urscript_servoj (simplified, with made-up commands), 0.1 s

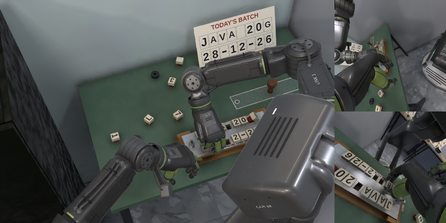R joints 70 50 -90 94 110 -91 -114, 356 -233 46, -1 -1 -100, -92 39 0, 21, tips 15 28 125, 24 64 125, 7 63 126, -10 43 56, -22 42 51. L joints 72 24 -83 111 89 -62 -25, 325 -56 126, 1 0 -100, 30 95 0, 38, tips 15 -21 125, 24 -73 126, 6 -73 126, -10 -40 66, -21 -40 59. Torso joints 432. Base. Camera -29 304 1130, 43 -40 -81, -73 -68 -5
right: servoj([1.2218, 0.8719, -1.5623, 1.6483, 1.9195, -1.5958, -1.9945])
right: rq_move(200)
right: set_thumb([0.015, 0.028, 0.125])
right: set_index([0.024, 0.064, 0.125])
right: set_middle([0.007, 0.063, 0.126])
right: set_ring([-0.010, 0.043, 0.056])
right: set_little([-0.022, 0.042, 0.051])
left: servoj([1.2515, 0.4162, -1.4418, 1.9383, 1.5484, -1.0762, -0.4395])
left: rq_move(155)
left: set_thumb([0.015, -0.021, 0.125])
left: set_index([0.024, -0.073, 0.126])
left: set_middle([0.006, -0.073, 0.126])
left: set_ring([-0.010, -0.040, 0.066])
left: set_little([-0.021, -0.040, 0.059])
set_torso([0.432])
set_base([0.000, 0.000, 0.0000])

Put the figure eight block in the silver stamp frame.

right: rq_move(239)
right: set_thumb([0.015, 0.033, 0.124])
right: set_index([0.024, 0.063, 0.125])
right: set_middle([0.006, 0.060, 0.125])
right: set_little([-0.021, 0.041, 0.051])
left: rq_move(154)
left: set_thumb([0.015, -0.020, 0.125])
left: set_index([0.023, -0.074, 0.126])
left: set_middle([0.006, -0.074, 0.126])
left: set_little([-0.022, -0.040, 0.058])
set_base([0.000, 0.000, 0.0004])
